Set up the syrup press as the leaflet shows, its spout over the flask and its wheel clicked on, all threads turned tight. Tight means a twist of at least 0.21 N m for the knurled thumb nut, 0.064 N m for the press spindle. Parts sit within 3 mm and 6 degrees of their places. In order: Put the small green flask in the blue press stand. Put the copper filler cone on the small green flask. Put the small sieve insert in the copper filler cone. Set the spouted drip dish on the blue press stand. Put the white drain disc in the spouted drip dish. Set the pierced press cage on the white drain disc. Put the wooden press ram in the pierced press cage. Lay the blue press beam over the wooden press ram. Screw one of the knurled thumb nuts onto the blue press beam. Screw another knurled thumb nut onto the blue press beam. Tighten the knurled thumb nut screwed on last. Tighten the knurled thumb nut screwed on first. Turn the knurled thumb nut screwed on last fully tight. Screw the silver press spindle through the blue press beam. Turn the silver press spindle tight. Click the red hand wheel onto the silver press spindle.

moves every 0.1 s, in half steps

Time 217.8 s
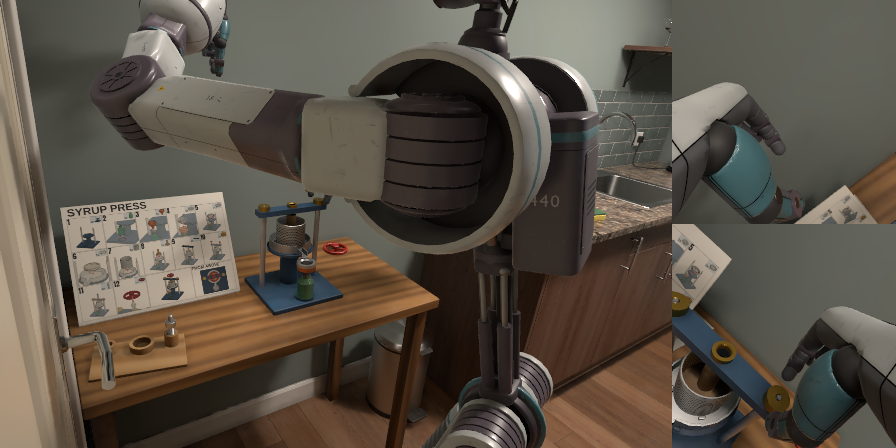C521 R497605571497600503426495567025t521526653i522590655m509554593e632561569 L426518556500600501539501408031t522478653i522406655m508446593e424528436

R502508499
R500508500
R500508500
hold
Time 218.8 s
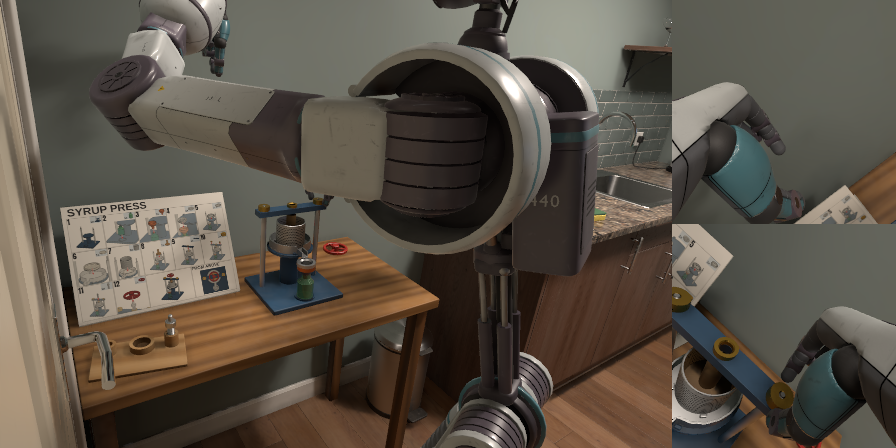C521 R497607571497600503426495567020t521530653i522587655m509554593e633562569 L426518556500600501539501408031t522478653i522406655m508446593e424528436

Rt500503500i500495500
Rt500503500
Rt500498500i501495500
Ri501495500
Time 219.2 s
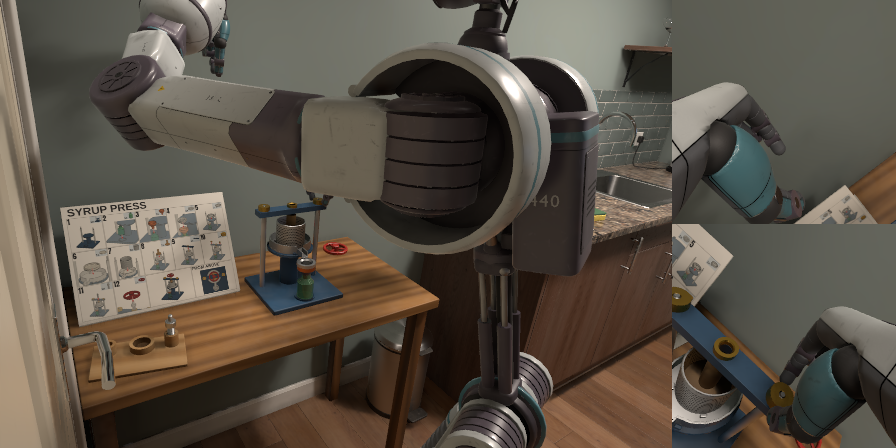C521 R497607571497600503426495567016t521532653i523582655m509554593e633562569 L426518556500600501539501408031t522478653i522406655m508446593e424528436

Ri500495500
Rt500505500i500496499m500500499
Rt501511498i501492497m500500496
Rt501515497i502488496 L500500500
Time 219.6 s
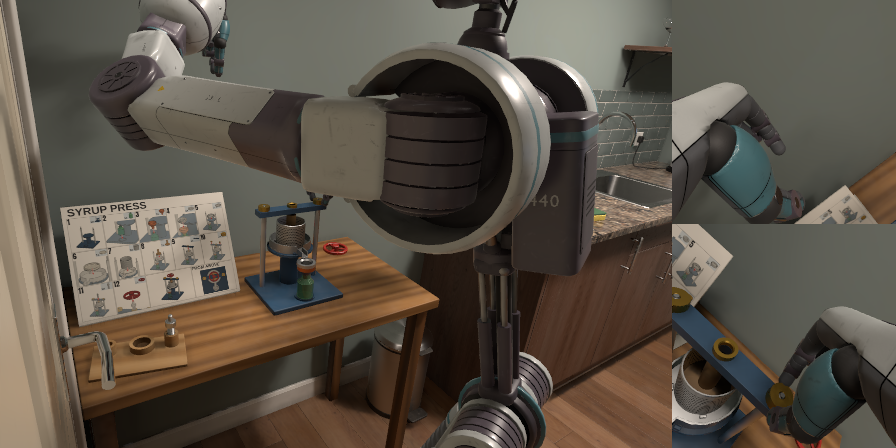C521 R497607571497600503426495567014t521532653i523580655m509554591e633562569 L425518556500600501539501408031t522478653i522406655m508446593e424528436

Rt501513497m500500496
Rt501513497i502487496m500500496
Rm500500496
Rt501508498i501491498m500500496
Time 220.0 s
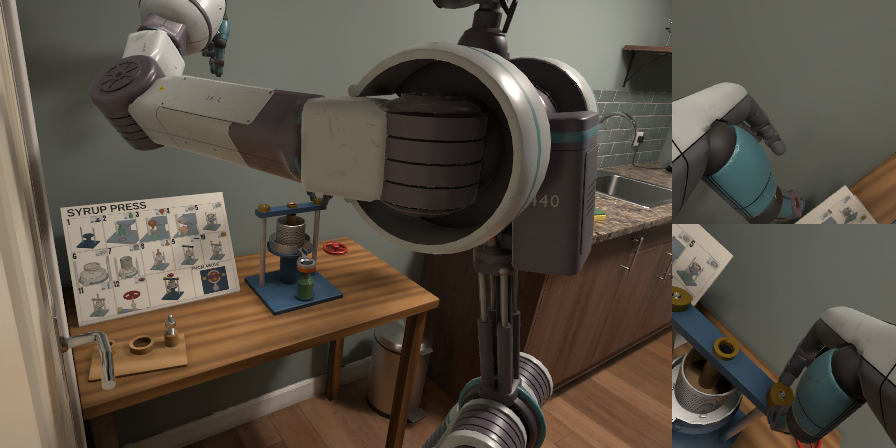C521 R497607571497600503426495567013t521533653i523579654m509555586e633562569 L425518556500600501539501408031t522478653i522406655m508446593e424528437

Rt501504499i501495499m500500496
Rt501507499i501493499m500500496
Rt501514497i502486496m500501497
R500500500498502501500t502520495i503480494
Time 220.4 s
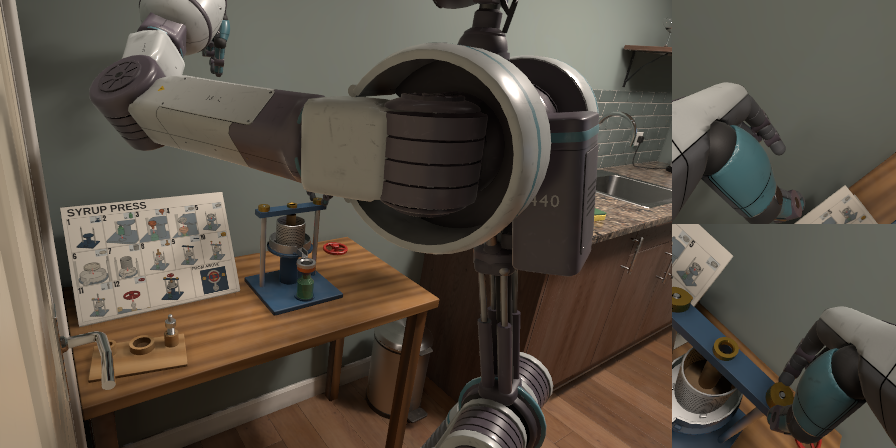C521 R497607571497600503426495567014t521533653i523580655m509555582e633562569 L425518556500600501539501408031t522478653i522406655m508446593e424528437

R500500500498512501500i503480493m500501498
R500500500500522500500t503521494i504479493
R500500500500528500500t503523493i504477492
R500498500500528500500t505528491i504473490
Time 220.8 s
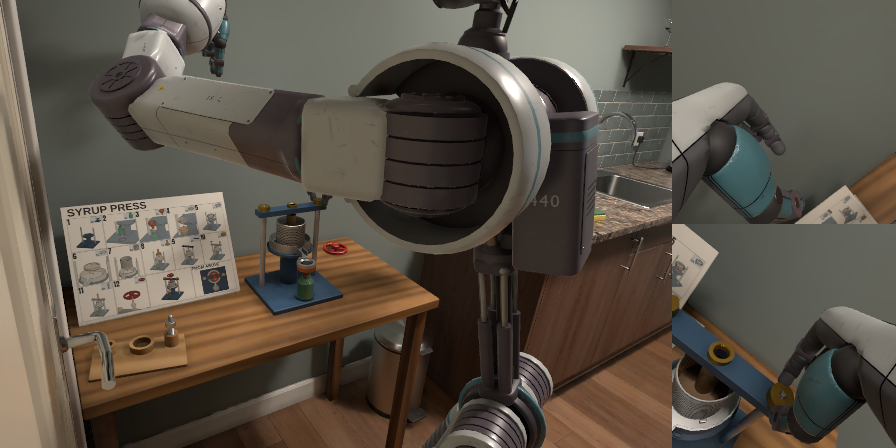C521 R497607571497600503435496576013t519534653i524579654m509556579e630565569 L425518556500600501539501408031t522478653i522406655m508446593e424528437

R500498500502528499500t507532489i505468487
R500498500502528499500t508537487i506465485
R500498500502526499500t509541484i508461482e467522501
R500500500500524500500t510545481i508458479m500500499
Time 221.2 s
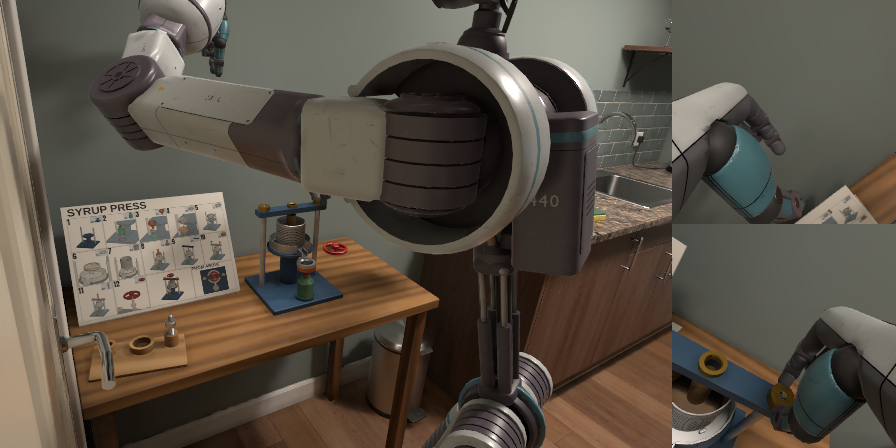C521 R497607571498600504450495587012t517534653i524578654m509556579e624570569 L425518556500600501539501408031t522478653i522406655m508446593e424528436

R502500499500524500500i508458479
R502498499502524499500t513545480
R500498500502518499500t514544481
R500498500500512500500
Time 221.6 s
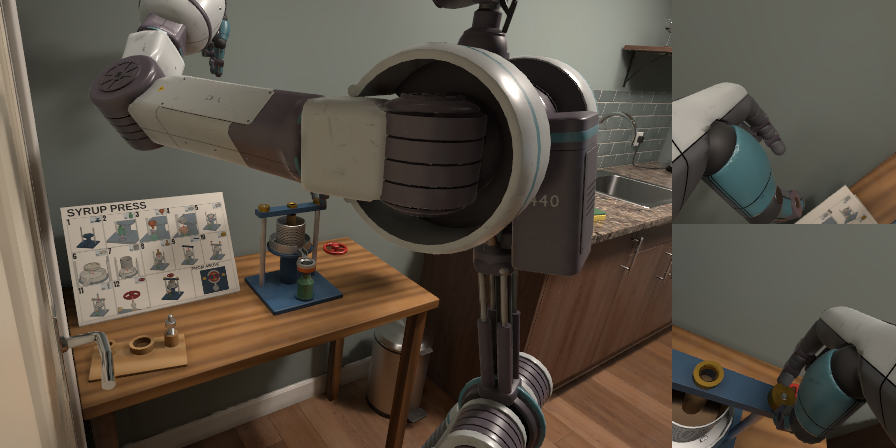C521 R497607571498600504464495593011t515535652i525578654m509556578e618574568 L425519556500600501539501408031t522478653i522406655m508446593e424528436

R502498499500510500500
R503498500500508500500t516545480
R500500500502508499500
R500498500502508499500t517545481
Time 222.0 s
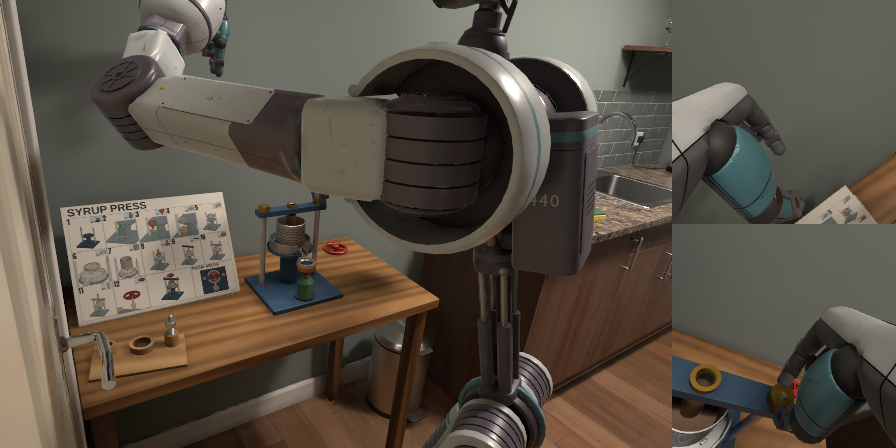C521 R497607571498600504469495595011t514535652i525578654m509556578e617576568 L425518556500600501539501408031t522478653i522406655m508446593e425528437

R500498500500510500500
R499500498500510500500
R497500497500508500500t517545480i508459480
R497500497500508500500
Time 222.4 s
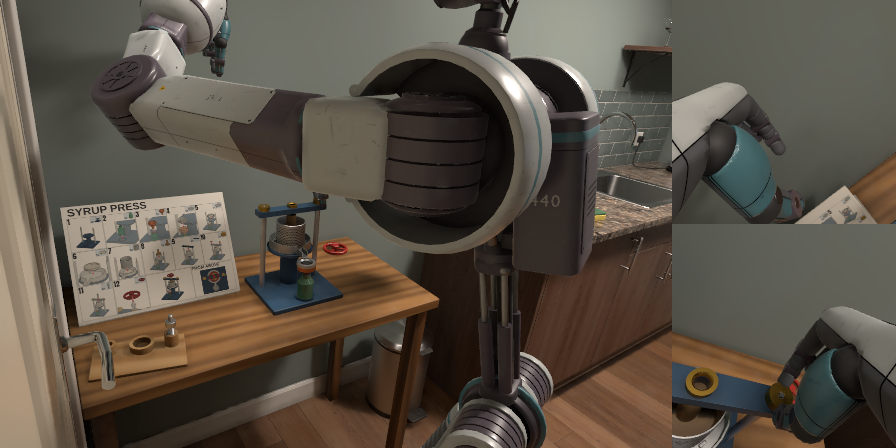C521 R497607571499600505474495596011t516535652i524578654m509556578e615577568 L426518556500600501539501408031t522478653i522406655m508446593e425528437

R496500498500508500500
R496498498500508500500
R495498497500508500500
R495500497500510500500t518545480i508460481
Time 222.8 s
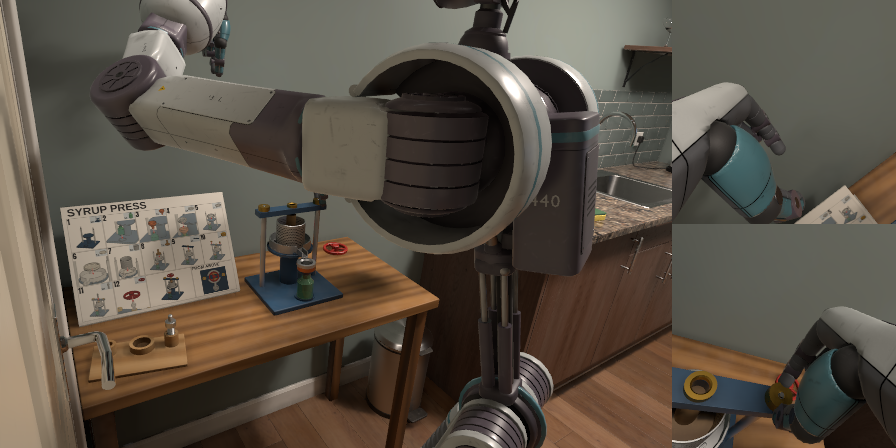C521 R497607571499600505479495598011t516535652i523578654m509556578e613579568 L426518556500600501539501408031t522478653i522406655m508446593e425528437

R495500497500510500500
R495500497500508500500
R495500497500508500500t519545480
R495500497500510500500
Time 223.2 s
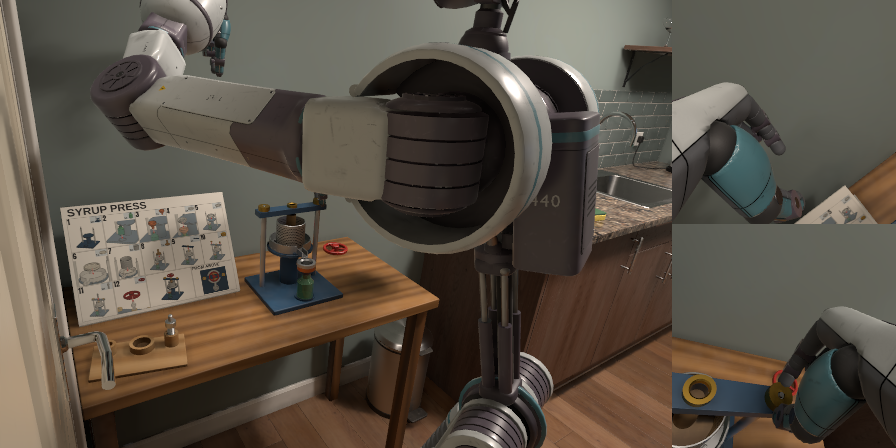C521 R497607571500600505484495599011t516535652i524578654m509556578e611580567 L426518556500600501539501408031t522478653i522406655m508446593e425528437

R497500500500498500500
Rt520545480
hold
R496500498
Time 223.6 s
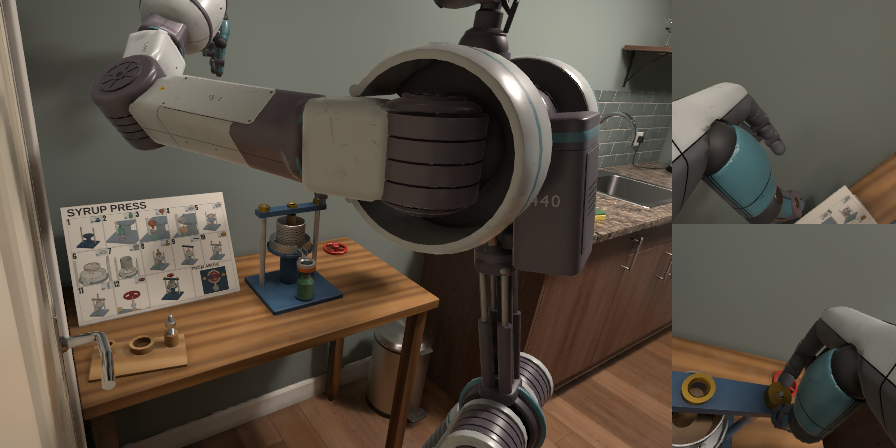C521 R498607571500600505482495598011t517535652i524578654m509556578e612580568 L426518556500600501539501408031t522478653i522406655m508446593e424528436

hold
Rt513529491i504475491
R496502498t502505499i500496499
Rt500499500i500501500
R496502498
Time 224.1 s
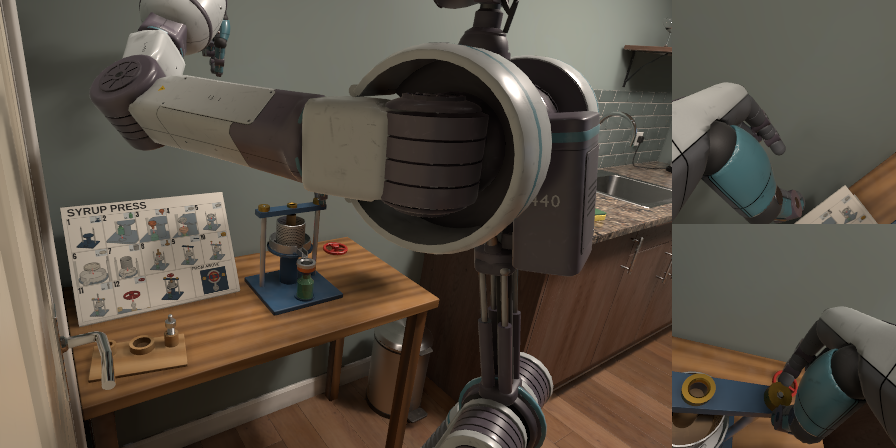C521 R498607571500600505483495598014t516533653i524579655m509556578e612580568 L426518556500600501539501408031t522478653i522406655m508446593e424528436

R496500498t501500500
Rt502500500i500500499
R500498500t502497500i500503500
R500496500t504493500i499508500m500499506
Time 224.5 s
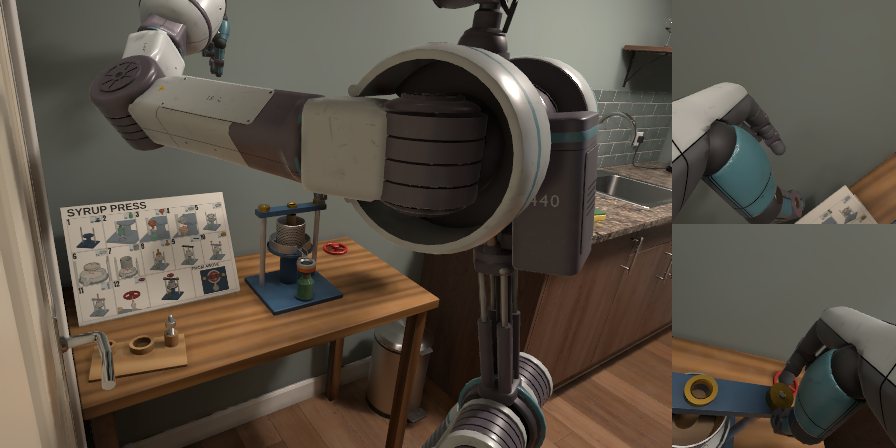C521 R497607571500600505483495598017t517531653i524581654m509556578e611580567 L425518556500600501539501408031t522478653i522406655m508446593e424528436

R500490500t505490500i498512500m500499507
R499476498t503492500i498510500m500500507
R488464495500496500500t501497500i498505500m500500507
R461460481499484498500i499501500m500500507
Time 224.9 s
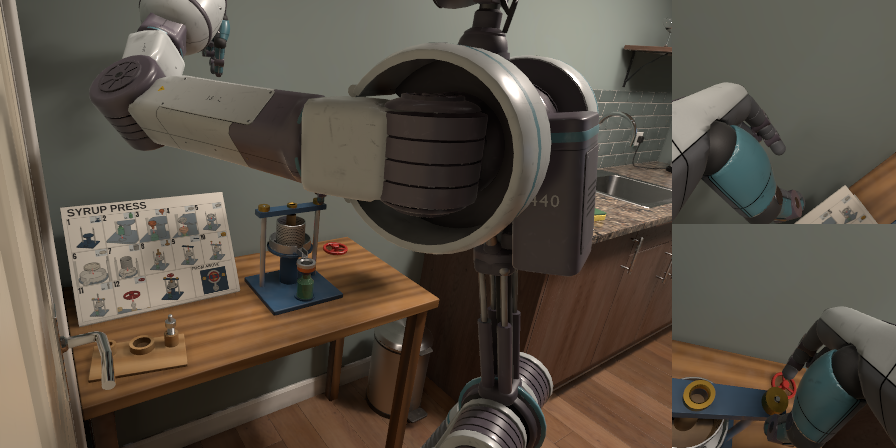C521 R497604571500600505483495598031t521522653i522593654m509555586e609579568 L425518556500600501539501408031t522478653i522406655m508446593e424528436

R436466464499474498500
R421472446497468500500m500500503e429508505
R418478433497464500500e426508502
R420484423497464500500e427512496
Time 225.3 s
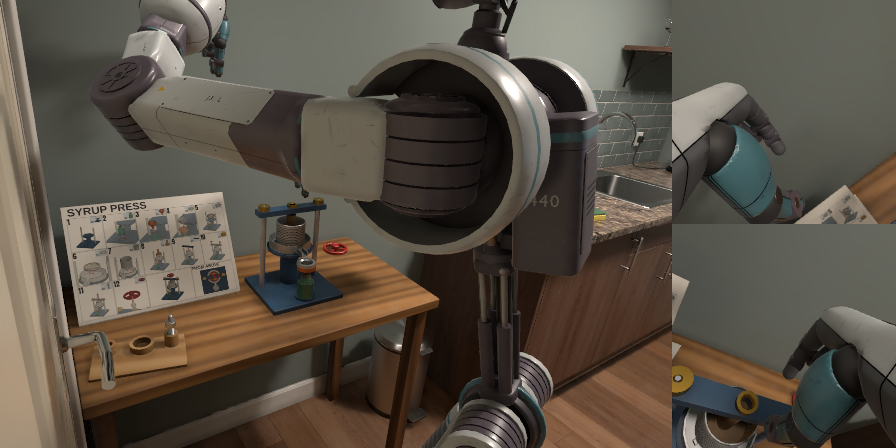C521 R482596560500600503462497592031t521523653i521593654m509555593e595581569 L425519556500600501539501408031t522478653i522406655m508446593e424528437

R426492418497464500500e429516489
R430502416497464500500e433518488
R433510413497464500500e436520486
R434518412497462500500e441520482
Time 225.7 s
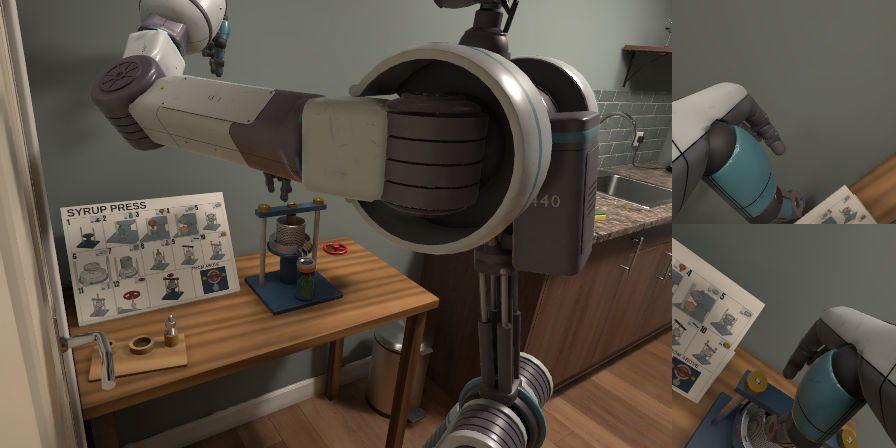C521 R467596543500600502439499580031t521523653i521593654m509555593e580584567 L426519556500600501539501408031t522478653i522406655m508446593e425528437

R435522413497468500500e441522479
R438530414497478500500e434528471
R441538414e428534464
R441542417e427536459
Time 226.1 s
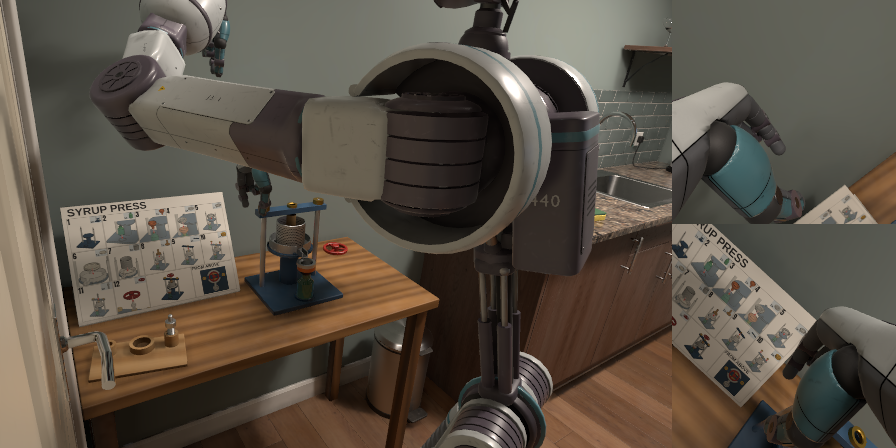C521 R454602525501600500427500568031t521523653i521593654m509555593e566589561 L426519556500600501539501408031t522478653i522406655m508446593e425528436

R441546419e429536455
R442554421e433536451
R442556424e438534450
R441558427e444532448
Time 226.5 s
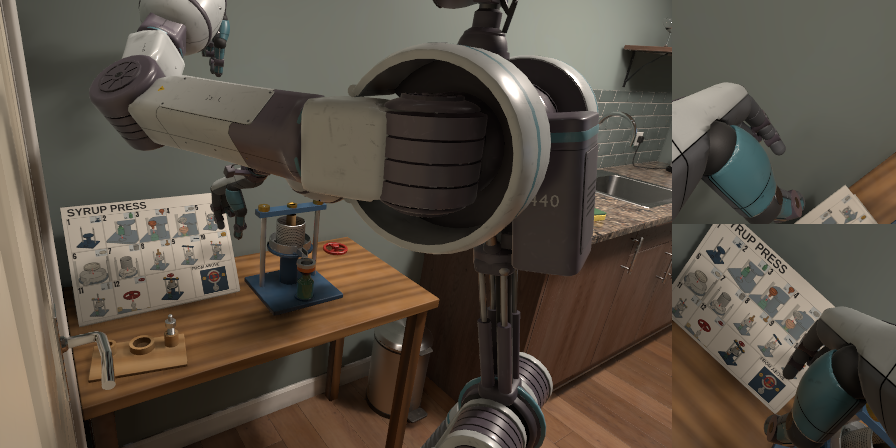C521 R442613509501600500427500569031t521523653i521593654m509555593e551596551 L425518556500600501539501408031t522478653i522406655m508446593e425528436

R443564428e448532447
R442566431e451530447
R443568435e455528446
R445570437500498503500e458528447
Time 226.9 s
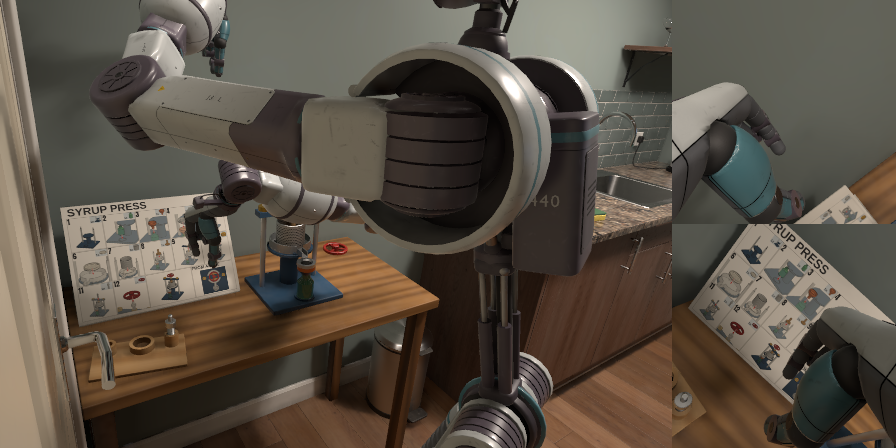C521 R430626495501600500427501569031t521523653i521593654m509555593e540602540 L425519556500600501539501408031t522478653i522406655m508446593e425528437

R445570437e461526444
R446574436e461526441
R452568439e463522443
R463558443e470518449
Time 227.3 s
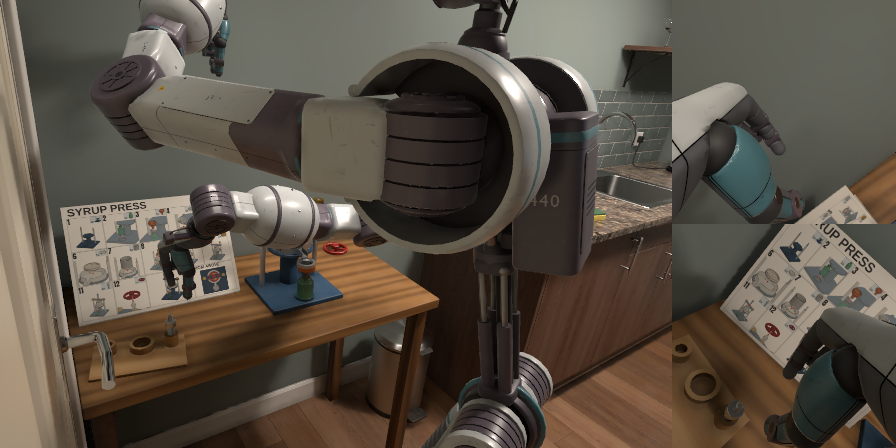C521 R420639483501600500427500568031t521523653i521593654m509555593e532607528 L426518556500600501539501408031t522478653i522406655m508446593e425528437

R476540455e479514463
R488518476
hold
hold
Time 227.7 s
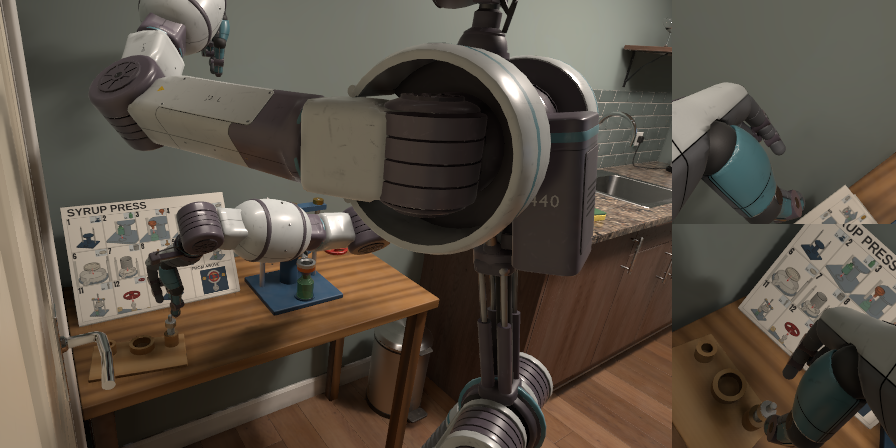C521 R416646475500600500427500568031t521523653i522593654m509555593e529609523 L425518556500600501539501408031t522478653i522406655m508446593e424528437

R501500502500500500500
R501510502t500502500i500498500
R505532503t500504500i500496500
R508552506i500496500
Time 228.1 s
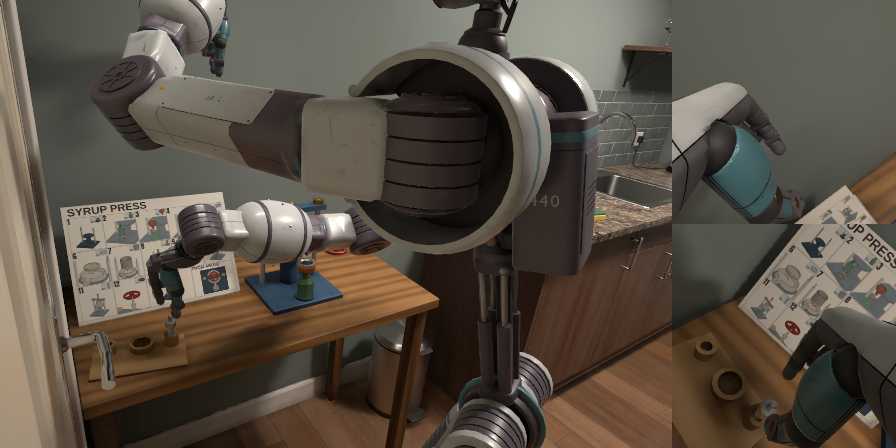C521 R416648475500600500427500568028t521524653i522592654m509555593e530610523 L425518556500600501539501408031t522478653i522406655m508446593e425528436

R507556505500498500500t500504500i500496500
R501542502500498500500i500496500
R500522500t500503500
Rt500501500
